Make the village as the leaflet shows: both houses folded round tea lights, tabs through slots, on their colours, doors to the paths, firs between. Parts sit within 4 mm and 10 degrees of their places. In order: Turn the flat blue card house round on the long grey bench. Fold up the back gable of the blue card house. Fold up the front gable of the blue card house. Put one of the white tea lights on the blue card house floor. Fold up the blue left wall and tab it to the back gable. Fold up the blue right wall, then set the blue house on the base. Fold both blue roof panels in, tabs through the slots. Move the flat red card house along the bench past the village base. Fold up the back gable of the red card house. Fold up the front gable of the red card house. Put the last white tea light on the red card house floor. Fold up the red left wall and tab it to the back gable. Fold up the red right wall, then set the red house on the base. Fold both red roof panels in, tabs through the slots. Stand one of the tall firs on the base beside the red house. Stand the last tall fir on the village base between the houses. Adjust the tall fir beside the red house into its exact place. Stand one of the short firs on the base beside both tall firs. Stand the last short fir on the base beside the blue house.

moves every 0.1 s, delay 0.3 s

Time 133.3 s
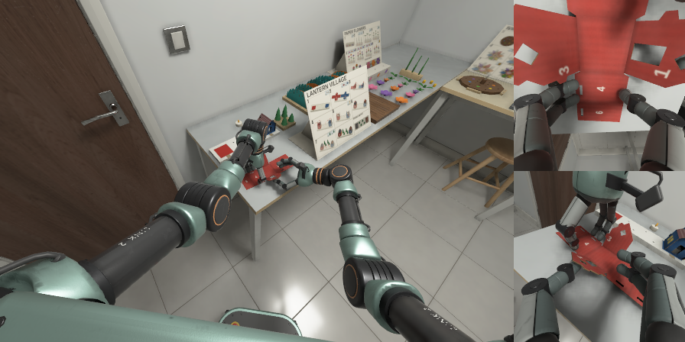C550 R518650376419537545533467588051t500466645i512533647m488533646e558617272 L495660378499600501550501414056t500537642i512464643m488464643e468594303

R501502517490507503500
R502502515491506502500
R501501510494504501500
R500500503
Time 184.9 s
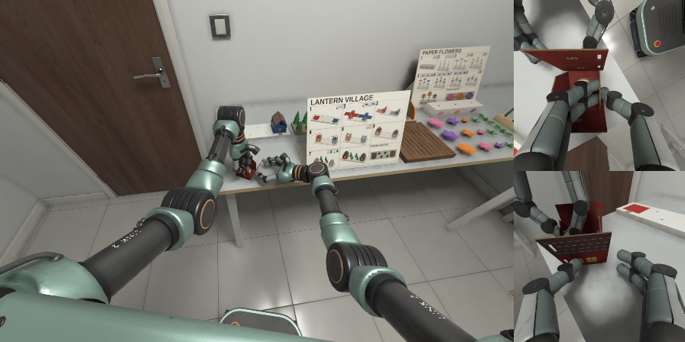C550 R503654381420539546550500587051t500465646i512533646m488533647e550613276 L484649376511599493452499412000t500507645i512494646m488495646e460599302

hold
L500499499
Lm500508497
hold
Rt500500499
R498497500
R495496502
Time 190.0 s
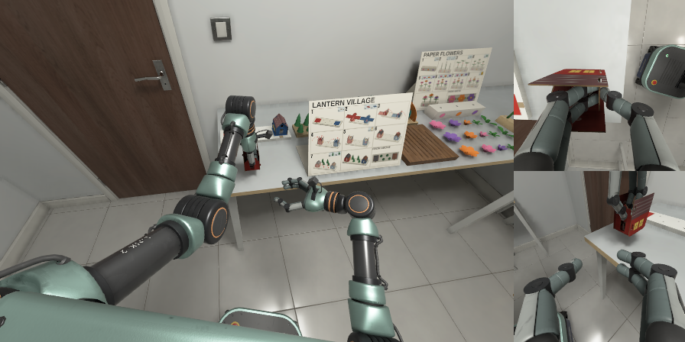C550 R519637342420538546549500587050t500466646i512533646m488533647e555631239 L493636377512599507509506401000t500507644i512494646m488494646e466600300

B556534501
B557534500
B555533500
B548529501
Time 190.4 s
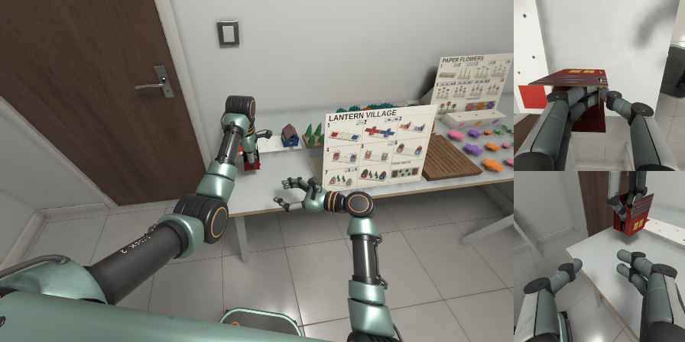C550 R519638341420539546549500587050t500466646i512533646m488533647e556631237 L493636376512599506509505401000t500507644i512494646m488494646e467600298

L501497497500500500500 B543526501
L500498497 B533520501
B523514500
B513508500
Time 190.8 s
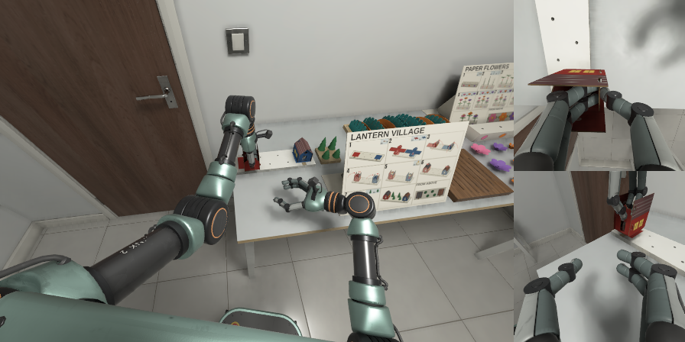C550 R519638340420539546549500587050t500466646i512533646m488533647e556631236 L493636376513599506509505401000t500507644i512494646m488494646e467600297

hold
hold
Lt500486493i500511495m500509496
hold
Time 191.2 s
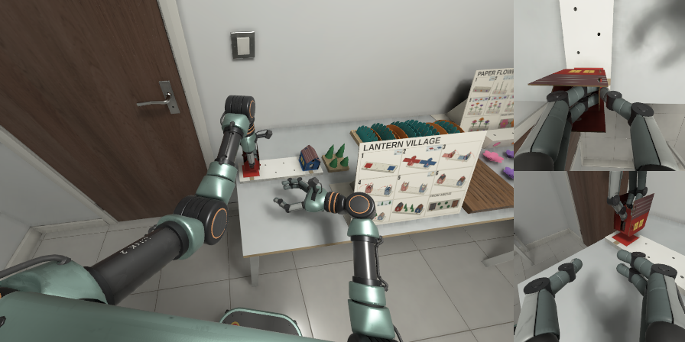C550 R519638340420539545549500587050t500466646i512533646m488533647e556631235 L493636375513599506509505401000t500507644i512494646m488494646e467600297

hold
hold
hold
hold
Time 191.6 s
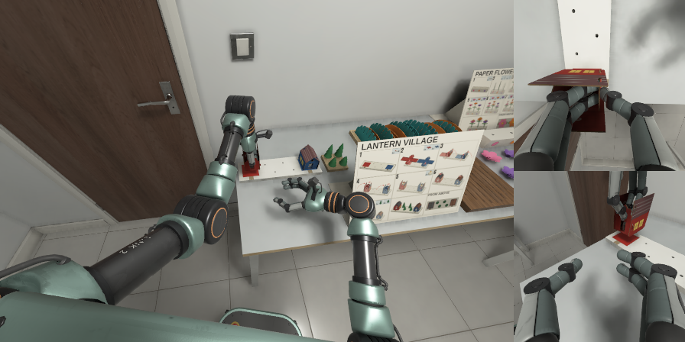C550 R519638341420539546549500587050t500466646i512533646m488533647e555631237 L493636376512599506509505401000t500507644i512494646m488494646e467600298

hold
hold
L499503500
L498506500500499501500
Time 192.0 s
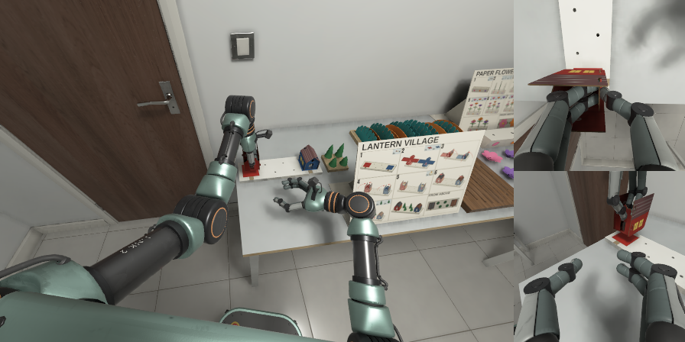C550 R519638341420539546549500587050t500466646i512533646m488533647e555631237 L493636376512599506509505401000t500507644i512494646m488494646e467600298

L498508499
L499508499500499501500
L499511499498499500500
L499512500496499500500
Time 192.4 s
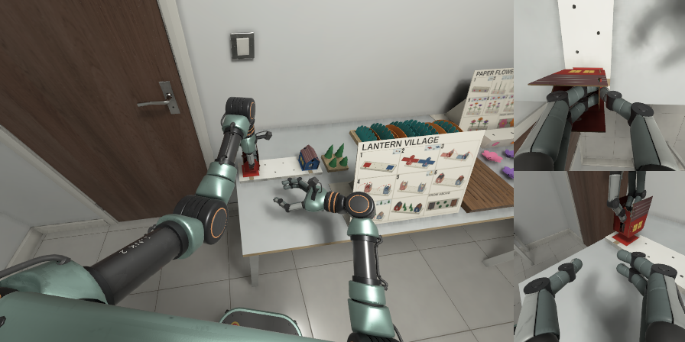C550 R519638341420539546549500587050t500466646i512533646m488533647e556631237 L493638376511599506510505401000t500507644i512494646m488494646e466601298

L499510500496500499500
L499505500
L499503499
L499502499499500500500t500490495i500509497m500507497
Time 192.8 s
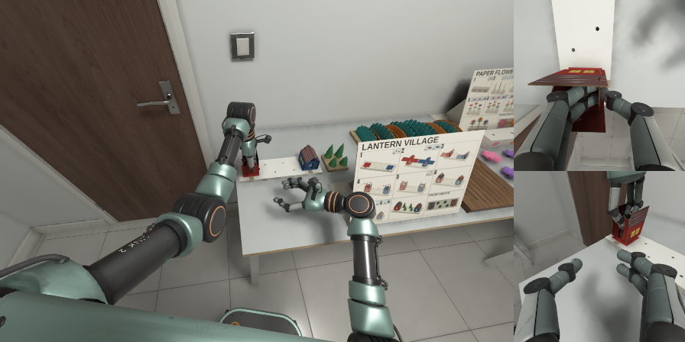C550 R519638341420539546549500587050t500466646i512533646m488533647e556631237 L493643376511599502511500401000t500507644i512494646m488494646e465599300

Lt500496498i500503499m500503499
Lt500501500i500499500m500499500
L500500499t500502500i500498500m500498500
Lt500503500i500496500m500496500
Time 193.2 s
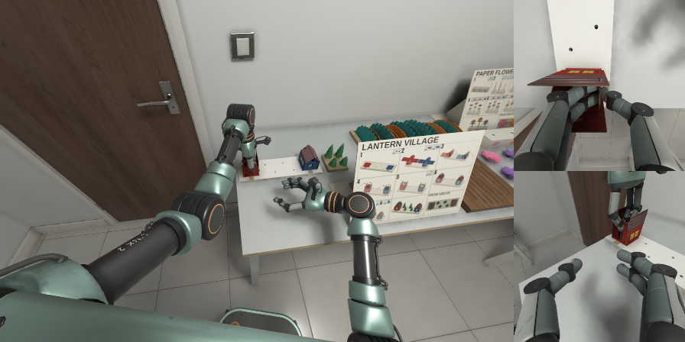C550 R519638341420539546549500587050t500466646i512533646m488533647e555631237 L492645377512599500510499401000t500507645i512493646m488494646e465599301

Lt500504500i500496500m500495500
Lt500509500i500493500m500492500
Lt500507500i500494500m500493500
Li500495500
hold
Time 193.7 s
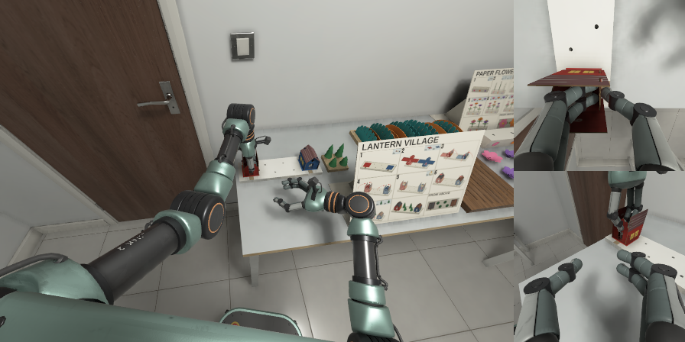C550 R519638341420539546549500587050t500466646i512533646m488533647e556631237 L492645377512599500510499401005t500512645i512489646m488490646e465599300

hold
hold
L499492499t500502500i500498500m500498500
L499484499t500504500i500496500m500496500
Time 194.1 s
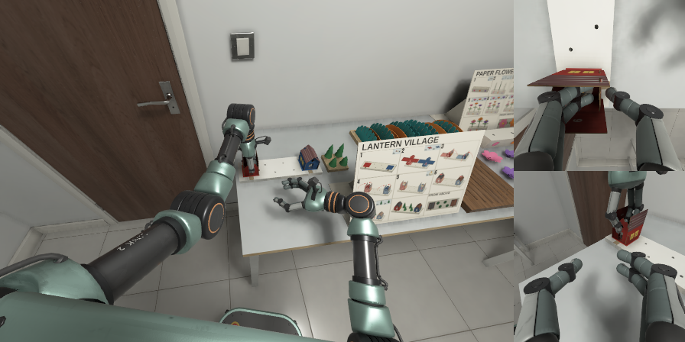C550 R519638341420539546549500587050t500466646i512533646m488533647e556631237 L493645377512599500510499401017t500518645i512484646m488484646e465599300

L500477499
L500475498t500504500i500496500m500495500
L500474499i500497500m500497500
L499475500500502500500t500504500i500495500m500495500
L499483501501512501500
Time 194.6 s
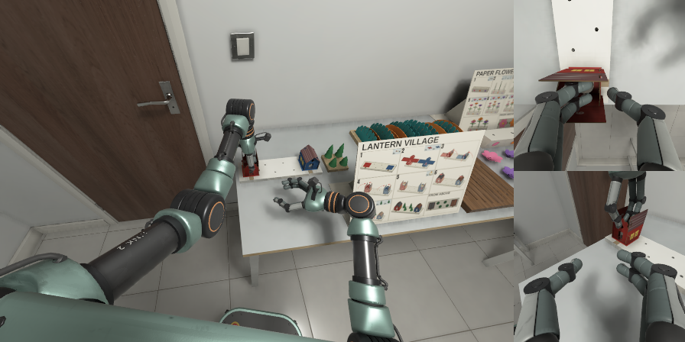C550 R519638341420539546549500587050t500466646i512533646m488533647e556631237 L493638377512599500510499401023t500521645i512481646m488481646e465597301

L499492502501523502500t500505501i500495500m500495500
L499497503501529502500i500496500m500496500
L498498504502530502500t500505500i500496500m500496500
L498498504502530501500t500504500i500496500m500496500
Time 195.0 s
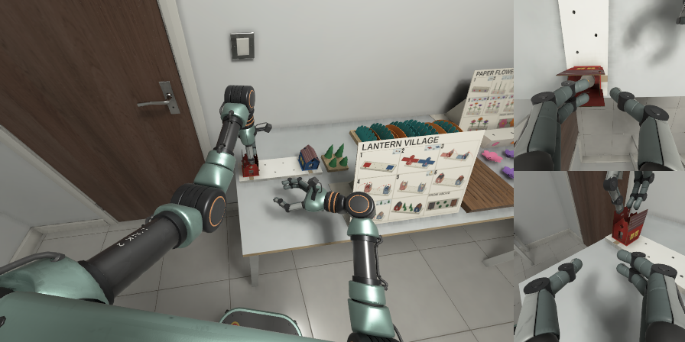C550 R519638341420539546549500587050t500466646i512533646m488533647e556631237 L492630377511599500499500400032t500525645i512476647m488476646e466594304

L498498504502530501500t500504500i500496500m500496500
L498498504502530502500t500505500i500495500m500495500
L499498503502530502500
L499498503502530502500t500505500i500495500m500495500
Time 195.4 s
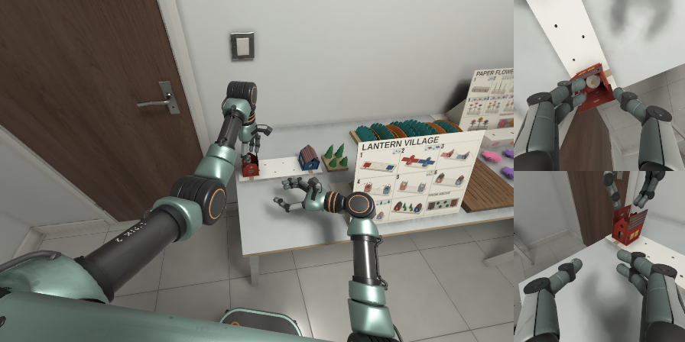C550 R519638341420539546549500587050t500466646i512533646m488533647e555631237 L492630379508600498457501410042t500530645i512471647m488471647e466590306

L499497504502531502500
L499498504502530502500t500505500i500494500m500494500
L499497503502530502500i500496500m500496500
L498498502502530502500t500506500i500494500m500494500
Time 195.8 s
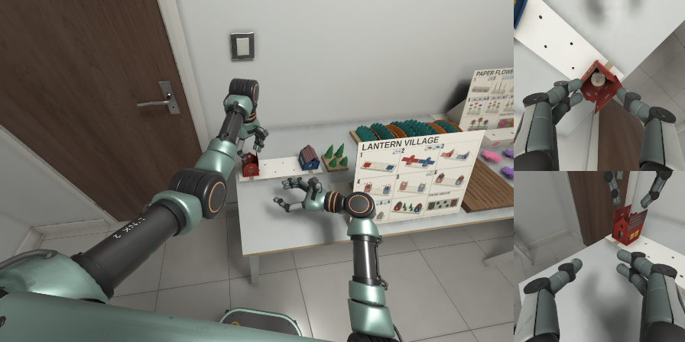C550 R519638341420539546549500587050t500466646i512533646m488533647e555631237 L491629381504600498422502437052t500535645i512466647m488466647e466587308

L498498503502528501500
L499498502501518501500
hold
hold
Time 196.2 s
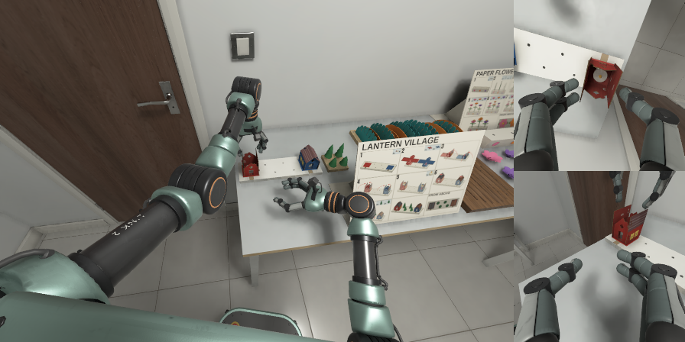C550 R519638341420539546549500587050t500466646i512533646m488533647e555631237 L491629383501600499403500476062t500540645i512461647m488461647e467585308

hold
hold
hold
L499499498
hold
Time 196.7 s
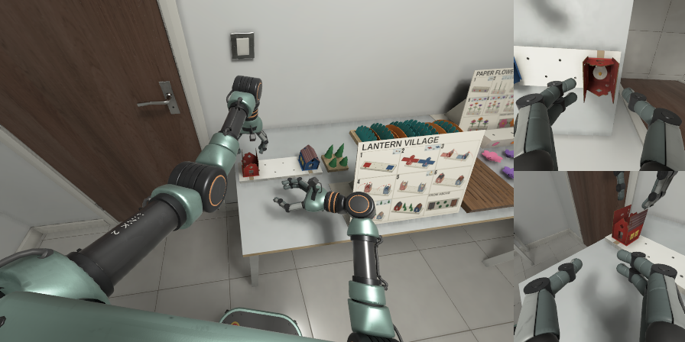C550 R519638341420539546549500587050t500466646i512533646m488533647e555631237 L491629384500600500401500486066t500542645i512459647m488459647e467584309

L499499498
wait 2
L499510499
L499521499
L499527499500501500500
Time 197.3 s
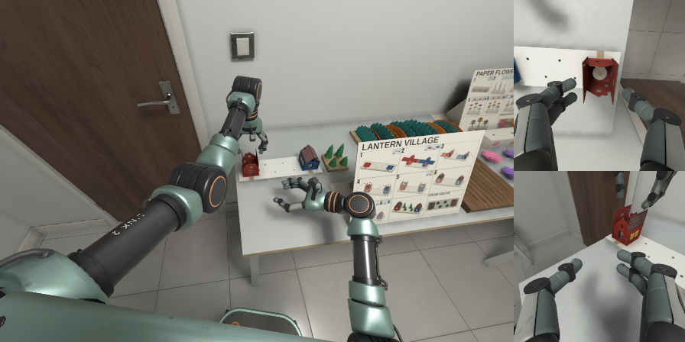C550 R519638341420539546549500587050t500466646i512533646m488533647e555631237 L491629383500600500401500486066t500542645i512459647m488459647e467585309

L499524499
L499515499
L499505499
hold
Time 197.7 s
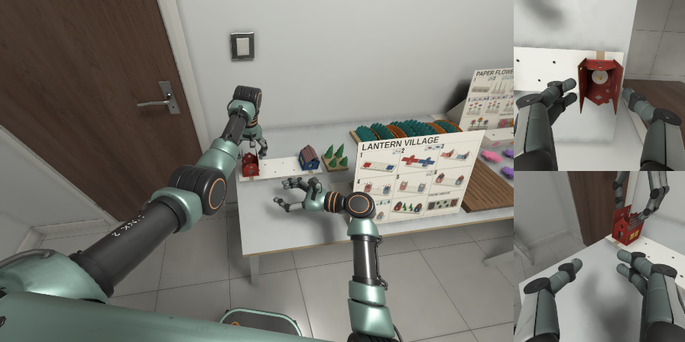C550 R519638341420539546549500587050t500466646i512533646m488533647e556631237 L490639384500600500401500487066t500542645i512459647m488459647e466587308

Lt500496500i500504500m500504500
Lt500488500i500512500m500512500
Lt500488500i500512500m500512500
Lt500488500i500512500m500512500
Lt500498500i500501500m500501500
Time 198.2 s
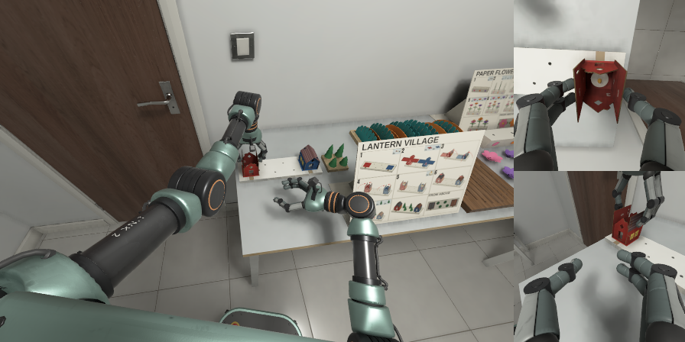C550 R519638341420539546549500587050t500466646i512533646m488533647e555631237 L490640384500600500401500487059t500539646i512462647m488462647e466587308

Lt500494498i500503499m500503499
Lt500489497i500507498m500506498
Lt500487496i500510497m500510497
Lt500486496i500513497m500513497
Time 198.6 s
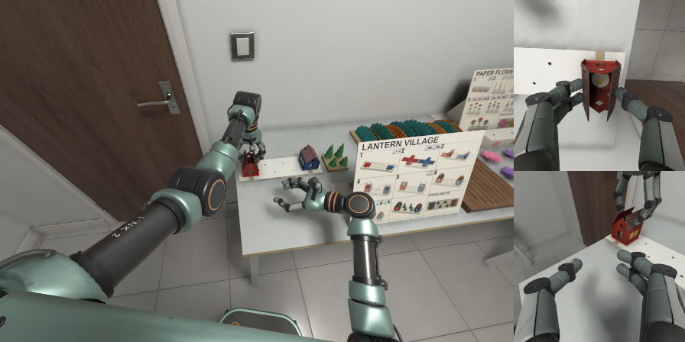C550 R519638341420539546549500587050t500466646i512533646m488533647e555631237 L490640384500600500401500487046t500532646i512469647m488469647e466587308

Lt500492499i500509499m500510499
Lt500499501i500504500m500504500
Lt500502502i500501501m500501501
Lt500500501i500501501m500501501
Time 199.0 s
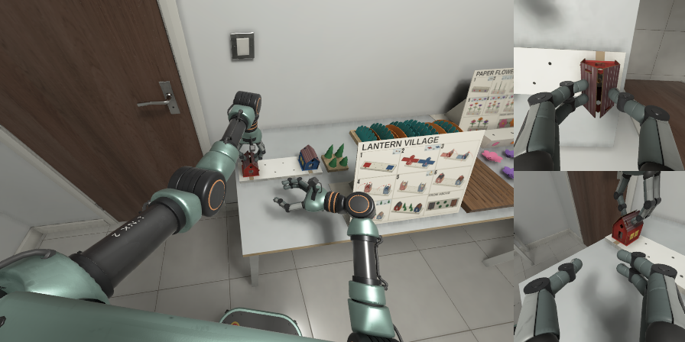C550 R519638341420539546549500587050t500466646i512533646m488533647e555631237 L490640384500600500401500487023t500519642i512479644m488479644e466587308

hold
L499502498i500502500m500502500
L499504498t500498500
L499505498i500502500m500502500
L499506498t500499500i500501500m500501500
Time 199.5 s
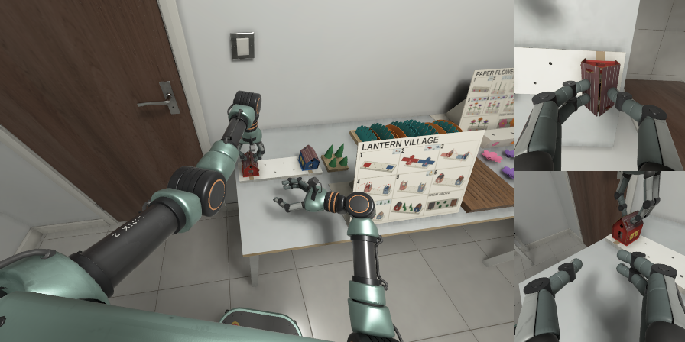C550 R519638341420539546549500587050t500466646i512533646m488533647e555631237 L490640384500600500401500487024t500520644i512480646m488480646e466587308

L499507498t500500501i500500501m500500501
Lt500501501
Li500499501m500499501
hold
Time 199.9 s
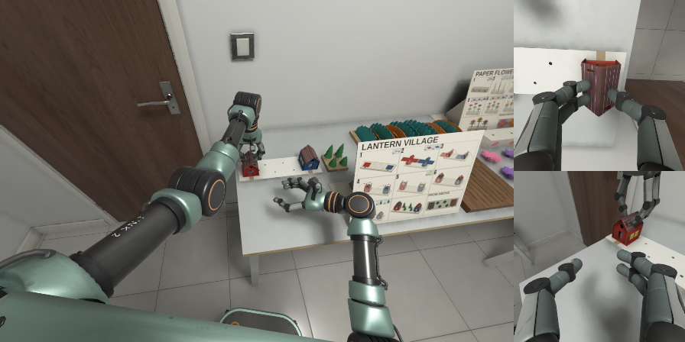C550 R519638341420539546549500587050t500466646i512533646m488533647e556631237 L491640384500600501401500487024t500520644i512480646m488480646e466587308

Lt500502501
L499506498
L499505498
L499500498t500499500
L499494498t500500499i500499500m500499500
L499484498t500501500i500498500m500498500
L499473498t500500499i500499500m500499500
L500467498t500509501i500492500m500492500
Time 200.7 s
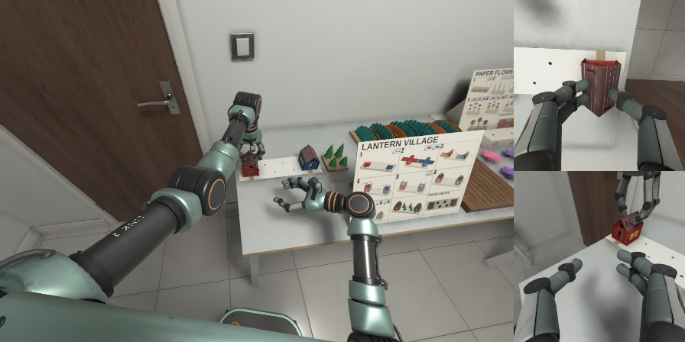C550 R519638341420539546549500587050t500466646i512533646m488533647e556631237 L490640384500600500401500487026t500522645i512478647m488478647e466587308

L500469498t500509501i500492500m500492500
L499480499t500509501
L499492499
hold
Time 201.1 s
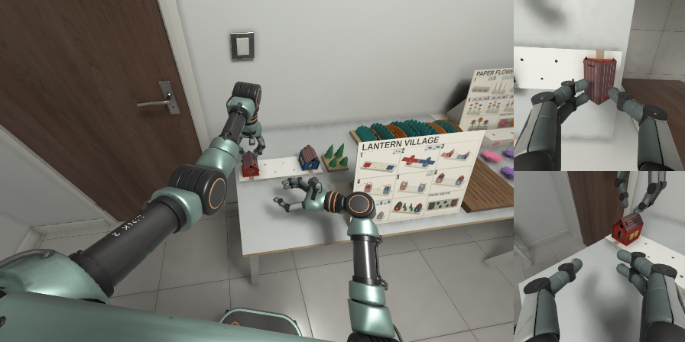C550 R519637341420539546549500587050t500466646i512533646m488533647e556631237 L490630384500600500401500487034t500525645i512474647m488474647e467585309

hold
L500498499t500496500i500504500m500504500
L500496499t500497500i500502500m500502500
Lt500492499i500506499m500506499
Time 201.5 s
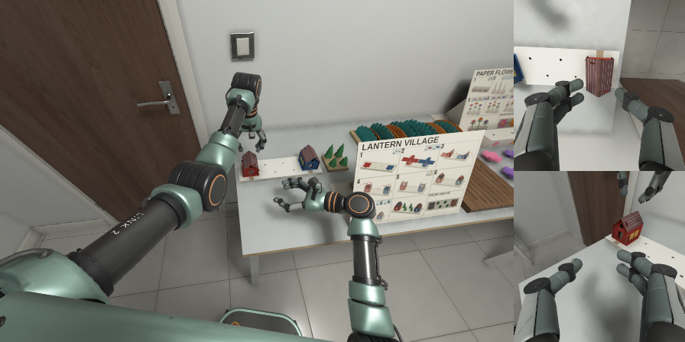C550 R519638341420539546549500587050t500466646i512533646m488533647e556631237 L490626384500600500401500487045t500532645i512469647m488469647e467584309

Lt500498500i500502500m500502500
Lt500493499i500506499m500506499
Lt500501500i500501500m500501500
hold
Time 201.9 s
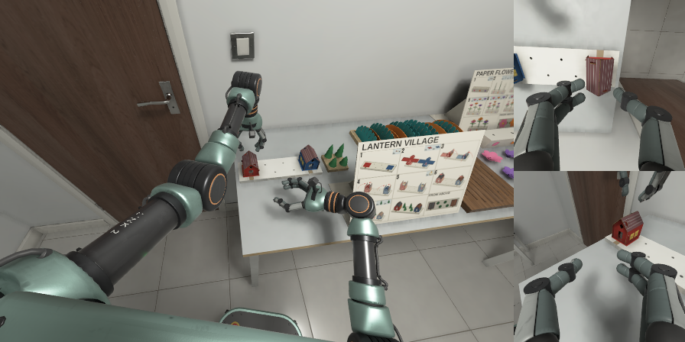C550 R519638341420539546549500587050t500466646i512533646m488533647e555631237 L490625384500600500401500487037t500527645i512473646m488473646e467583309

R500497499 L499497498
R500492499e500493502 L499492498e499493500
R500487499e500486501 L500487499m500499500e499486501
R499482499e500481501 L500482499e499480501
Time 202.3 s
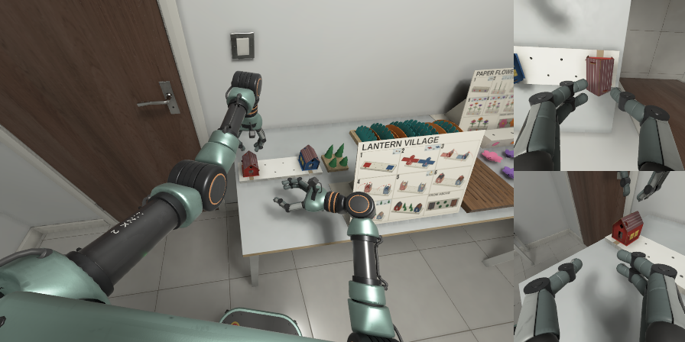C550 R519638341420539546549500587050t500466646i512533646m488533647e556631237 L490625384500600500401500487034t500526645i512475646m488475646e467583309

R499479499e500480502 L499478498e499478501
R499474499e500479503 L499474498e499477501
R500472499e501478503 L499472499e499475502
R500476499e501478502 L500476499e499476501
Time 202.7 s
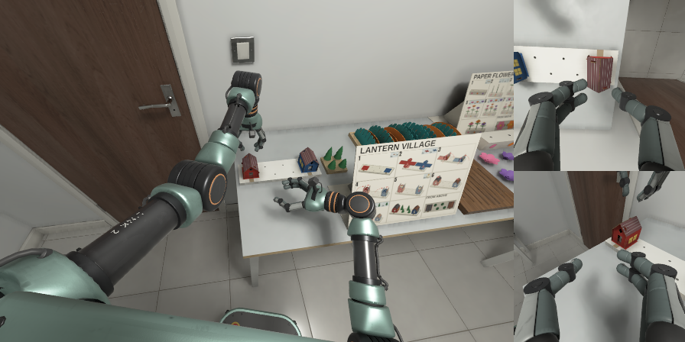C550 R519637341420539546549500587050t500466646i512533646m488533647e555630237 L490625384500600500401500487035t500527645i512475646m488474646e467582309

R500478499e501478502 L500478499e499477501
R500479499e500479502 L500479498e499478501
R499479499e500479501 L499479498e499478501
R499478499e500478501 L499478499e499477501
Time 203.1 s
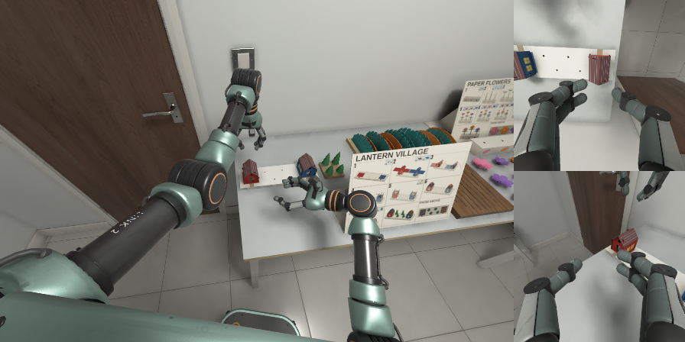C550 R519636341420539546549500587050t500466646i512533646m488533647e556630237 L490624384500600500401500487035t500527645i512475646m488474646e467582309

R499477499e500478502 L499477499e499476501
R500478499e501479502 L500478498e499477501
R500479499e501479501 L500479498e499478501
R500478499e501479501 L500478498e499477501
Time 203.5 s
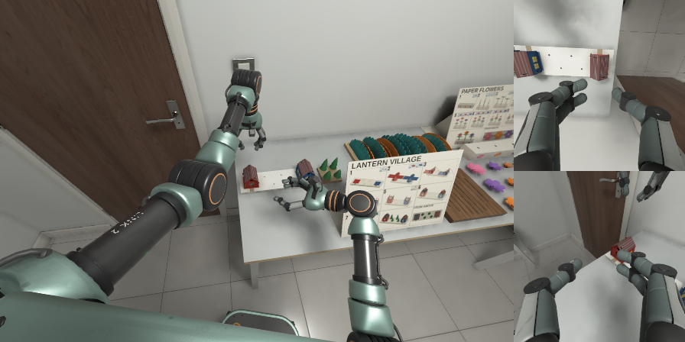C550 R519636341420539546549500587050t500466646i512533646m488533647e555630237 L490624384500600500401500487035t500527645i512475646m488474646e467582309

R500479499e500479501 L499478499e499477501
R499478499e500479502 L499478499e499477501
R499479499e500479501 L499479499e499478501
R499479499e500479502 L499478498e499478501
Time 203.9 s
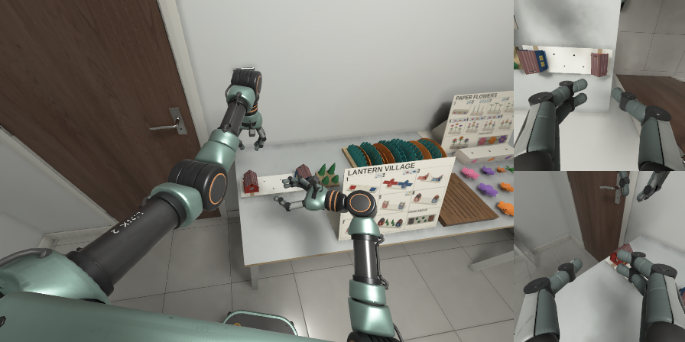C550 R519636341420539546549500587050t500466646i512533646m488533647e555630237 L490624384500600500401500487035t500527645i512475646m488474646e467582309

R500479499e501479501 L499478498e499478501
R500479499e501479501 L500479498e499478501
R500478499e501478502 L500479499e499477501
R499479498e500479501 L500479498e499477501
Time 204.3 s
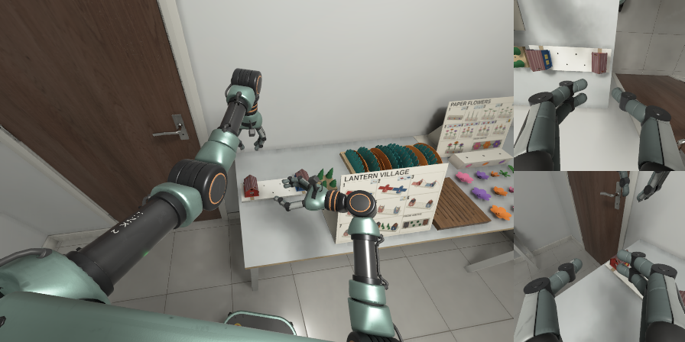C550 R519636341420539546549500587050t500466646i512533646m488533647e555630237 L490624384500600500401500487035t500527645i512475646m488474646e467582309

R499478499e500479501 L499478499e499477501
R499479499e500479502 L499479498e499478501
R500480499e501479502 L499479498e499478501
R500483499e501479501 L499483498e499479501
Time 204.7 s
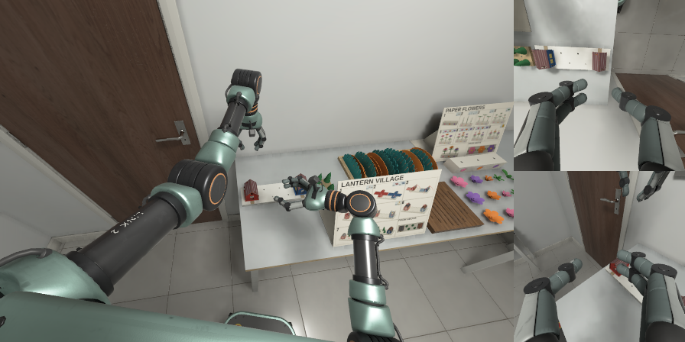C550 R519636341420539546549500587050t500466646i512533646m488533647e555630237 L490624384500600500401500487035t500527645i512475646m488474646e467582309

R500488499e501483500 L500488499e499482501
R499493499e500490501 L500493499e499489501
hold
hold
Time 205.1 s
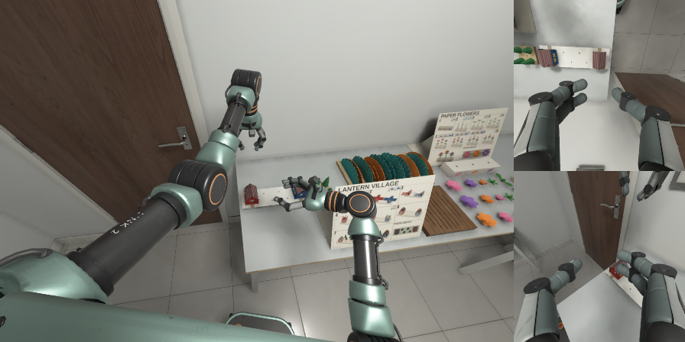C550 R519637341420539546549500587050t500466646i512533646m488533647e556630237 L490625383500600500401500487035t500527645i512475646m488474646e467583309

R500498499
L499498498
hold
B501497500
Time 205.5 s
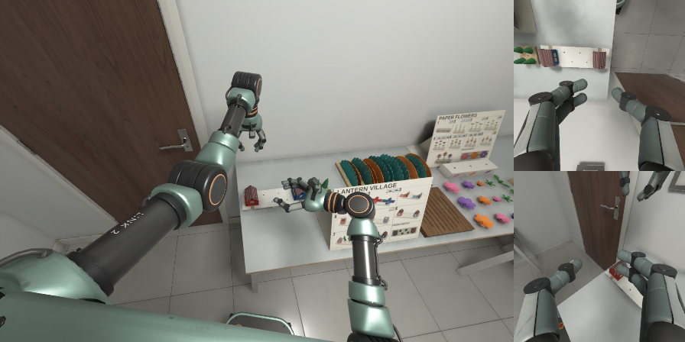C550 R519638341420539546549500587050t500466646i512533646m488533647e555631236 L490626384500600500401500487035t500527645i512475646m488474646e467583309

B503488500
B507476500
B510463500
B513453501
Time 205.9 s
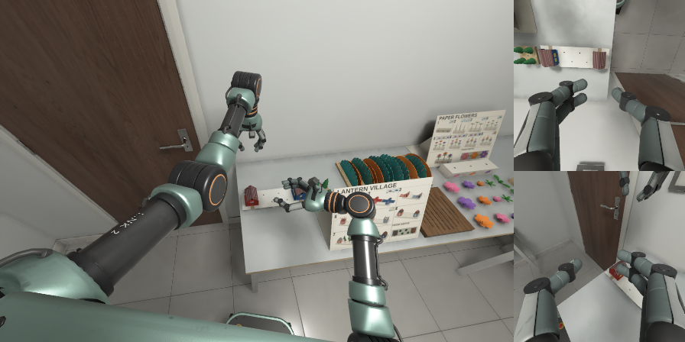C550 R519637341420539546549500587050t500466646i512533646m488533647e557631237 L491625384500600500401500487035t500527645i512475646m488474646e469584309

B515443501
B517439500
B518436500
B517438501
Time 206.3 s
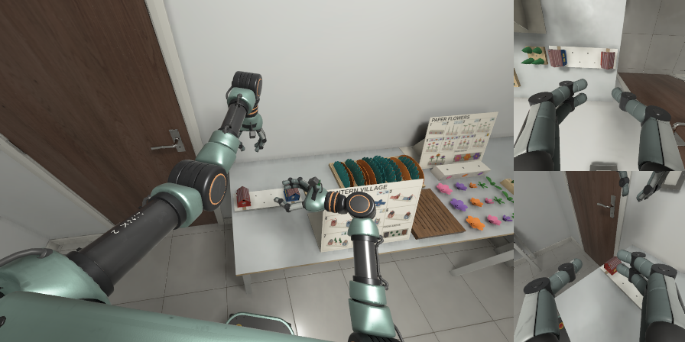C550 R520638341420539546549500587050t500466646i512533646m488533647e561631237 L491626384500600500401500487035t500527645i512475646m488474646e472583310

B516442501
B514449500
B512458500
B509469500
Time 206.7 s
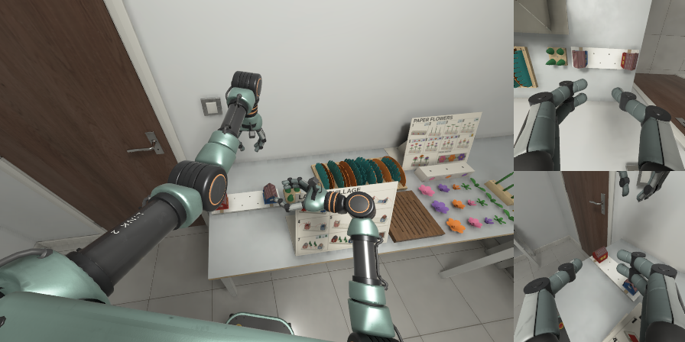C550 R519638341420539546549500587050t500466646i512533646m488533647e558631237 L490626383500600500401500487035t500527645i512475646m488474646e469584309

B505481500
B502493498
B504501491
B508506478
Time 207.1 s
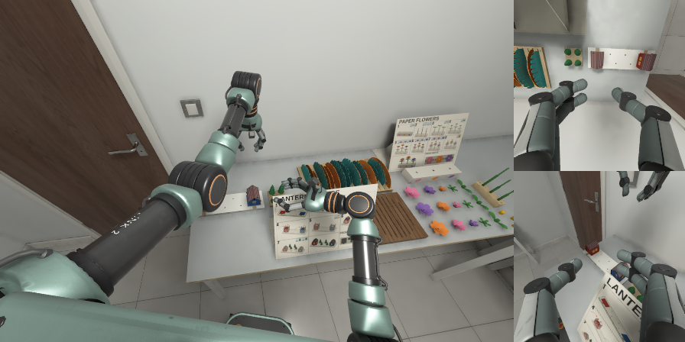C550 R518638341420538546549500587050t500466646i512533646m488533647e553631236 L489625383499600500401499487035t500527645i512475646m488474646e465584309

B514509463
B519511450
B524513439
L502500501500500500500 B527514431
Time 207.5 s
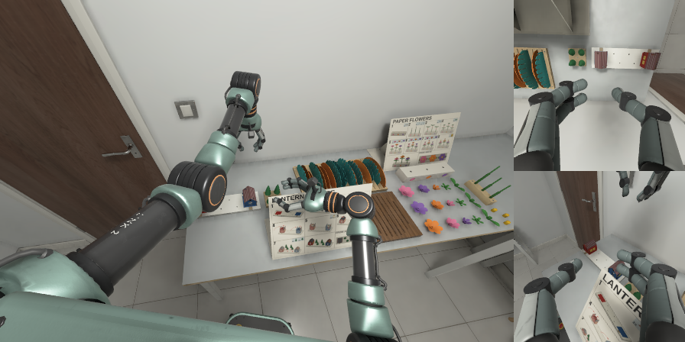C550 R519637341420539546549500587050t500466646i512533646m488533647e556631238 L490625384500600500401500487035t500527645i512475646m488474646e469584312

B530515425
B530515423
B530515423
B528515428
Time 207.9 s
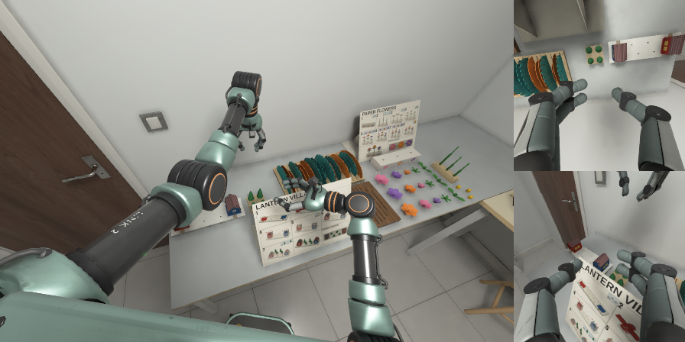C550 R519638341420539546549500587050t500466646i512533646m488533647e555631236 L490626384500600500401500487035t500527645i512475646m488474646e468583311

B525514435
B520511445
B516509456
B511506470
